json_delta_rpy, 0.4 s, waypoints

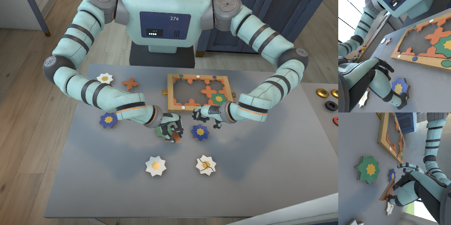R 556 43 914, 44 36 -82, -63 78 0, 7, tips 13 26 104, 13 54 105, 6 38 53. L 488 146 902, -2 0 -100, 43 90 -1, 42, tips 13 -2 99, 12 -77 100, 5 -37 62. Base. Camera 843 -25 1482, -56 7 -83, 1 100 7

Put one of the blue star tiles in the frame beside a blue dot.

{"right": {"position": {"x": -124.5, "y": 9.1, "z": -0.6}, "rotation": {"roll": 0.0, "pitch": 0.5, "yaw": 28.1}, "grip": 0.00, "thumb": {"thumb_x": 0.9, "thumb_y": 9.6, "thumb_z": -2.6}, "index": {"index_x": 1.3, "index_y": -9.0, "index_z": -2.5}, "middle": {"middle_x": 0.0, "middle_y": -0.5, "middle_z": 0.7}}, "left": {"position": {"x": 20.6, "y": -12.7, "z": -18.2}, "rotation": {"roll": 0.1, "pitch": -0.9, "yaw": -0.2}, "thumb": {"thumb_x": -0.1, "thumb_y": 0.1, "thumb_z": -0.5}, "index": {"index_x": 0.1, "index_y": 0.0, "index_z": -0.4}, "middle": {"middle_x": 0.0, "middle_y": -0.4, "middle_z": -0.2}}, "base": {"forward": 0.1, "left": 0.1, "turn_left": 0.0}}
